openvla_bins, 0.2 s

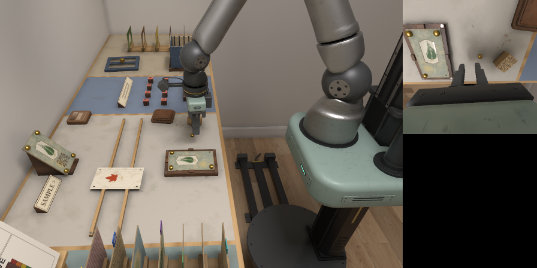R -18 -20 852, -1 78 62, -11 -62 78, 22. Base. Camera 574, 1 -78 -63

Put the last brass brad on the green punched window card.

122 123 144 129 126 127 52 128 128 128
